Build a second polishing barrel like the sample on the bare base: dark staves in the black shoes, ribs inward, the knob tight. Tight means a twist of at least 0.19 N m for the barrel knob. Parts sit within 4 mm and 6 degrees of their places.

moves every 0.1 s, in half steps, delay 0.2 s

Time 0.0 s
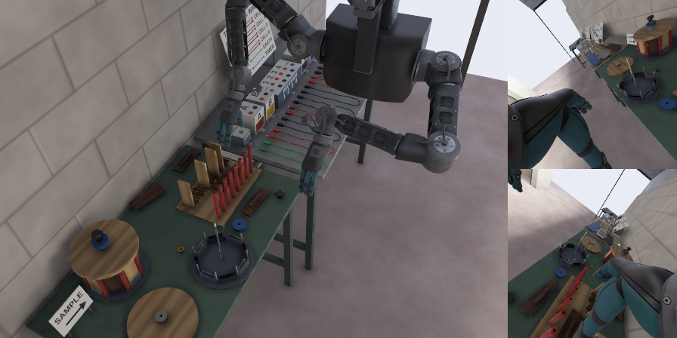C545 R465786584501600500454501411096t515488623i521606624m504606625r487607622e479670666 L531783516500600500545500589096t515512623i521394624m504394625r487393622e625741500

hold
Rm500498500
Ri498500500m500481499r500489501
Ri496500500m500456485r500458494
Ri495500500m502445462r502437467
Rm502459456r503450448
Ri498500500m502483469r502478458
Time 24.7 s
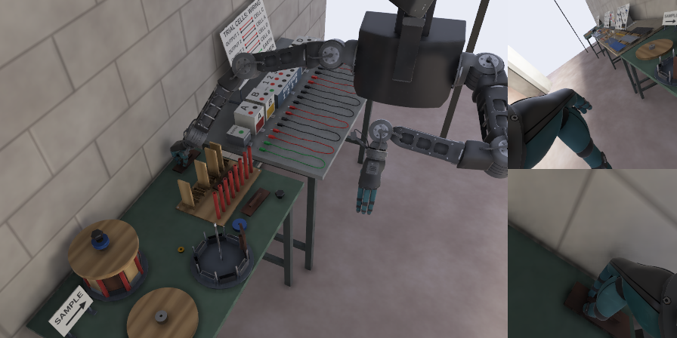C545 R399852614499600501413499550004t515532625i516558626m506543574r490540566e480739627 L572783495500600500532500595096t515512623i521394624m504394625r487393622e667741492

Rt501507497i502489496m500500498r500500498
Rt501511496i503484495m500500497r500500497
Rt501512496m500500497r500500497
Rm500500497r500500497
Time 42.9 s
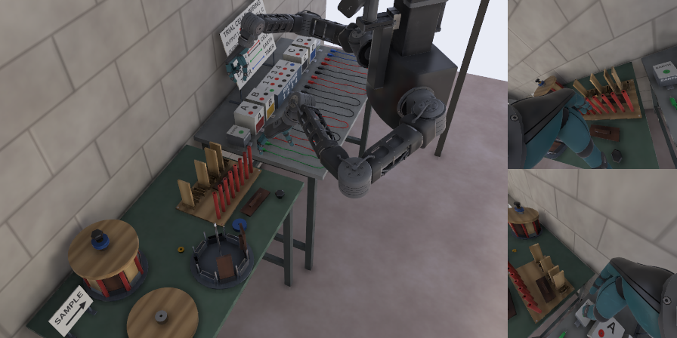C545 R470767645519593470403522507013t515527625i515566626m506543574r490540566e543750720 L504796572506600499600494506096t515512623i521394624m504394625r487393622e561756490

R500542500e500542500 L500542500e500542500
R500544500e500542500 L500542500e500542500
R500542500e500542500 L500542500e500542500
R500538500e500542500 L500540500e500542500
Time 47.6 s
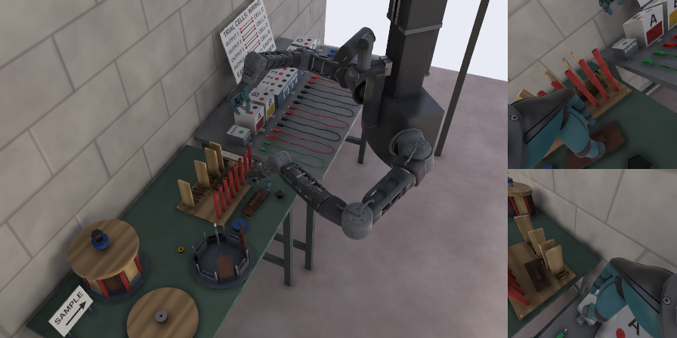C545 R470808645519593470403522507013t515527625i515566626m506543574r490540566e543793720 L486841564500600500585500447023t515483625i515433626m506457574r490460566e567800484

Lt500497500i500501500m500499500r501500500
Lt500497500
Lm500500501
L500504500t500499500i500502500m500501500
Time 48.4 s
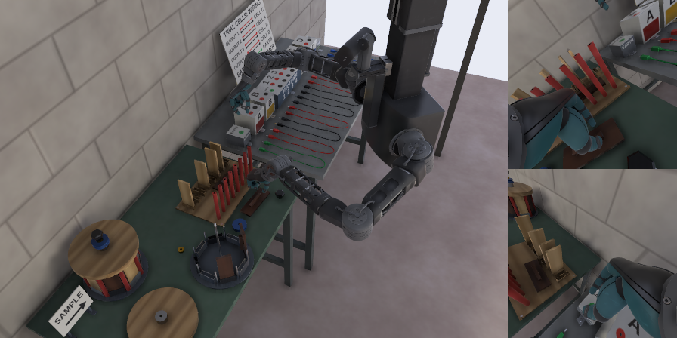C545 R470808645519593470403522507013t515527625i515566626m506543574r490540566e542793720 L485846564500600500583500445011t515473624i516437625m506457574r491460566e567802484

L502526500t501493499i501507499m500500497r500500497
L502518500t501491498i501509498
Lm500500497r500500497
L500506500t499505502i499492502m500500502r500500503
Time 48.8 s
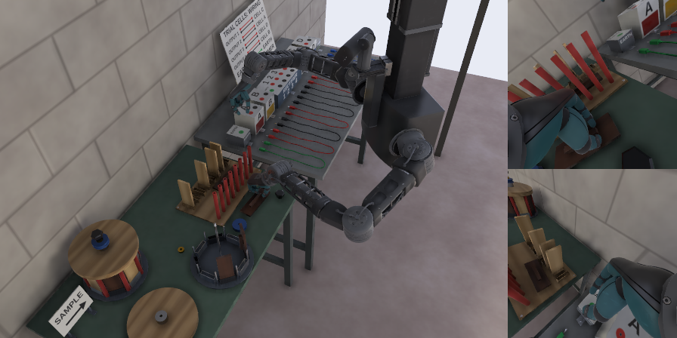C545 R470808645519593470403522507013t515527625i515566626m506543574r490540566e542793720 L485852564499600500583501445005t516469623i516440624m506457573r490460565e568805484

Lt498506502i498490502
Lt498507502i498489502
Lt499504501i500501501m500500502
L502506498t499502500i500504500
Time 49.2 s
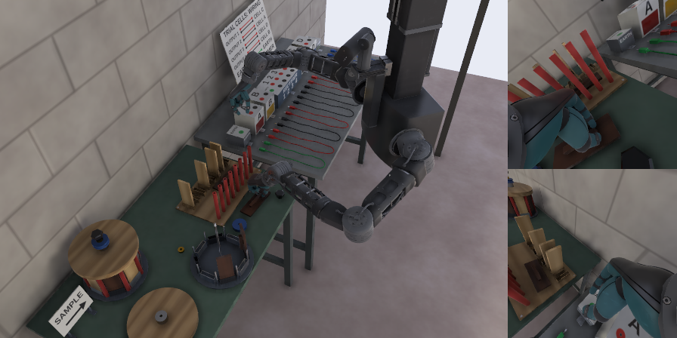C545 R470808645519593470403522507013t515527625i515566626m506543574r490540566e542793720 L485852564499600501583501445005t516468624i516438625m506457573r490460565e568805484

L502504498i501506500
L504504497i501508499
Li501508499
Li500507499
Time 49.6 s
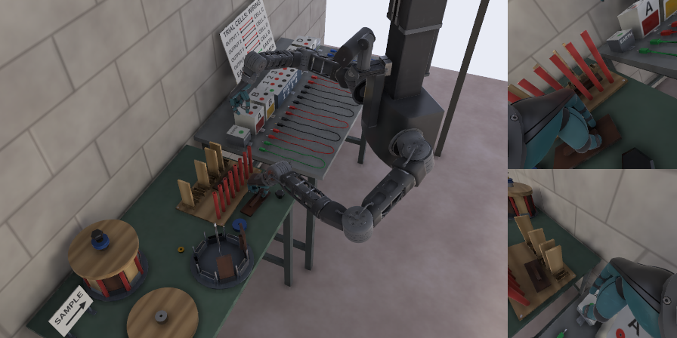C545 R470808645519593470403522507013t515527625i515566626m506543574r490540566e542793720 L485852564499600501583502445008t515471624i515438626m506457574r490460566e568805484

Li500504500
Lt501497500i501504499m500500499r500500499
Lt501492498i501507497m500500497r500500497
Lt501489497i502510495
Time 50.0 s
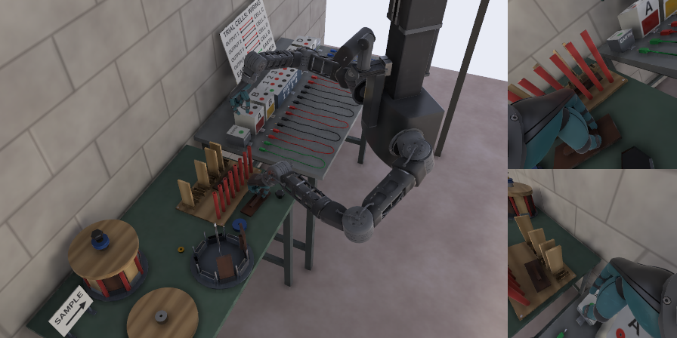C545 R470808645519593470403522507013t515527625i515566626m506543574r490540566e542793720 L485852564499600501583501445005t515471624i516444626m506457575r490460566e568805484

Lm500500497r500500497
L502496500498500500500t501491498i502509497m500500497r500500497
L500474500489500506500t500494499i501507498m500500497
L498448498482500513500t500495499m500500497r500500497
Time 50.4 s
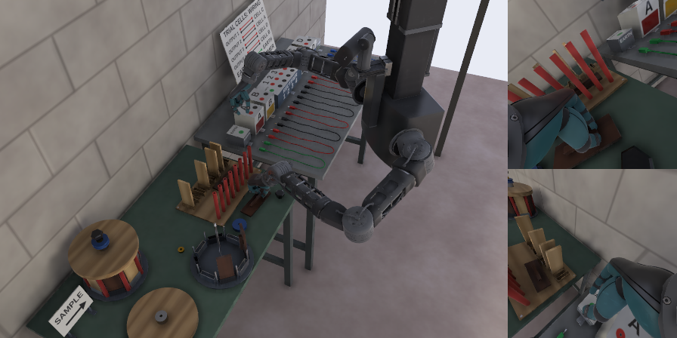C545 R470808645519593470403522507013t515527625i515566626m506543574r490540566e542793720 L485852564499600501583501445002t515468624i516446625m506457572r490460564e568805484

L493430493476500516500i500505498m500500497r500499497
L490428485472500518500t501495499m500500497
L488428484468500519500t501496499i501504499m500499498r500499499e484450504
L490430485468500519500r500499500e483450509
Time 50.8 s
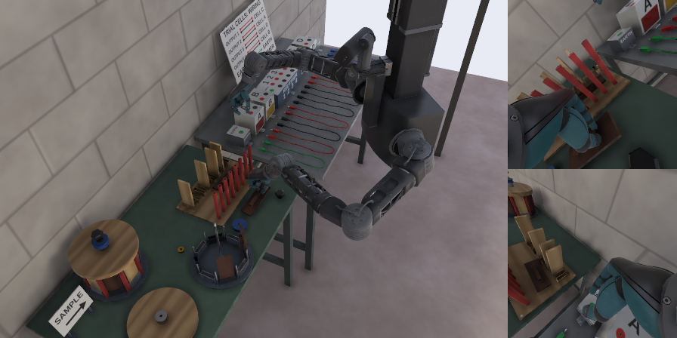C545 R470808645519593470403522507013t515527625i515566626m506543574r490540566e542793720 L485844563492599490583501445003t515469624i516446625m506456568r490460559e566801485

L495428493474500516500i500503499e485452508
L495428495481498511500i500504499m500500501r500500501e489460508
L485428480494492503500t500497499e493464505
L468432458506486497500r500500501e500470498
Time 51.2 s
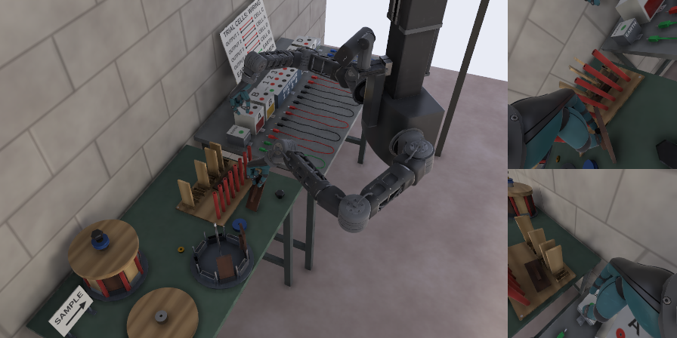C545 R470808645519593470403522507013t515527625i515566626m506543574r490540566e543793720 L482831559481594471583500445003t515469624i517445625m506455566r490458558e563791486

Re498508498 L448444433515474492500e501478496
L438452418521464489500i501503499m500501501r500500501e498480500
L432460411527458488500
L432460411529454492500
